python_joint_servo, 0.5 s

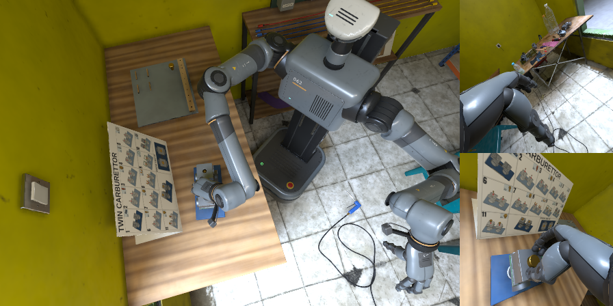R joints 101 31 -98 79 89 -103 147, 629 -82 143, 0 -1 -100, 12 -99 1, 37, tips 16 19 124, 26 72 125, 6 73 125, -13 40 67. L joints -14 71 34 130 51 -104 64, 423 509 239, 1 0 -100, -64 -77 0, 96, tips 17 13 122, 29 -106 123, 6 -107 125, -18 -107 121. Torso joints 606. Base. Camera 710 149 1064, -27 -28 -92, -66 75 -3
right.servo_j([1.765, 0.541, -1.702, 1.386, 1.556, -1.806, 2.572])
right.gripper.move(0.037)
right.move_thumb(0.016, 0.019, 0.124)
right.move_index(0.026, 0.072, 0.125)
right.move_middle(0.006, 0.073, 0.125)
right.move_ring(-0.013, 0.040, 0.067)
left.servo_j([-0.251, 1.234, 0.596, 2.267, 0.883, -1.808, 1.124])
left.gripper.move(0.096)
left.move_thumb(0.017, 0.013, 0.122)
left.move_index(0.029, -0.106, 0.123)
left.move_middle(0.006, -0.107, 0.125)
left.move_ring(-0.018, -0.107, 0.121)
torso.move(0.606)
base.move(0.000, 0.000, 0.000)

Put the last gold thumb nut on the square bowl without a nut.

right.servo_j([1.843, 0.536, -1.735, 1.359, 1.616, -1.808, 2.523])
right.gripper.move(0.034)
right.move_thumb(0.017, 0.021, 0.124)
left.servo_j([-0.253, 1.232, 0.597, 2.267, 0.881, -1.807, 1.123])
